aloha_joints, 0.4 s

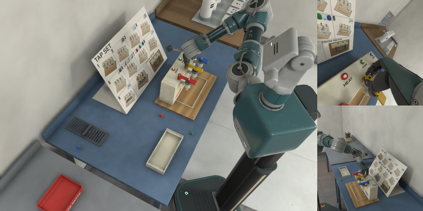R joints 66 128 -101 131 48 -81 126, 115 -553 1004, -7 0 -100, -36 -93 2, 8, tips 15 34 124, 23 57 125, 5 57 125, -11 43 56, -22 42 51. Torso joints 798. Base. Camera 562 429 2042, -19 -57 -80, -97 22 7
[1.151, 2.226, -1.764, 2.281, 0.835, -1.419, 2.207, 0.09, 0.015, 0.034, 0.124, 0.023, 0.057, 0.125, 0.005, 0.057, 0.125, -0.011, 0.043, 0.056, -0.022, 0.042, 0.051, 0.798, 0.000, 0.000, 0.000]

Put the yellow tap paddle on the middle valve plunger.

[1.150, 2.212, -1.783, 2.272, 0.822, -1.410, 2.222, 0.00, 0.015, 0.040, 0.122, 0.023, 0.053, 0.124, 0.005, 0.054, 0.124, -0.011, 0.043, 0.056, -0.022, 0.042, 0.051, 0.798, 0.000, 0.000, 0.000]
